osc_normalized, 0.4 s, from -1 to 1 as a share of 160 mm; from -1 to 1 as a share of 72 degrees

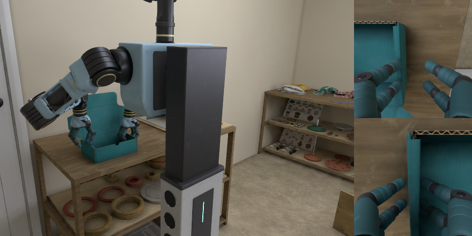R 461 -101 36, -1 9 -100, 2 100 9, 21, tips 18 -18 131, 19 19 131, -19 17 131, -19 -18 131. L 464 141 90, 0 -3 -100, 2 100 -3, 33, tips 18 25 131, 19 -24 131, -19 -24 131, -19 24 131. Base. Camera -687 622 565, 70 -65 -28, -68 -74 2

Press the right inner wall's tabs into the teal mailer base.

[0.002, 0.007, -0.063, -0.118, 0.002, 0.004, 0.83, 0.000, 0.030, 0.000, 0.000, -0.020, 0.000, 0.000, -0.034, 0.000, 0.000, 0.025, 0.000, 0.000, 0.000, 0.000, 0.000, 0.000, 0.000, 0.22, 0.000, 0.000, 0.000, 0.000, 0.000, 0.000, 0.000, 0.000, 0.000, 0.000, 0.000, 0.000, 0.000, 0.000, 0.000]
